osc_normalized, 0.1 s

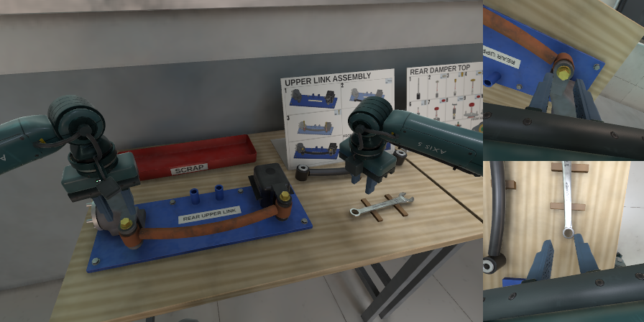R 473 -400 119, 5 -30 -95, -96 -29 4, 32. L 470 162 154, -1 1 -100, -22 98 1, 32. Base. Head -11 39. Camera 113 -17 538, 76 -15 -63, -20 -98 0

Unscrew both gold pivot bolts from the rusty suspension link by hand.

[0.002, 0.139, 0.068, 0.058, 0.031, 0.087, 0.42, 0.000, 0.000, 0.000, 0.000, 0.000, 0.000, 0.42, 0.000, 0.000, 0.000, 0.000, 0.000]
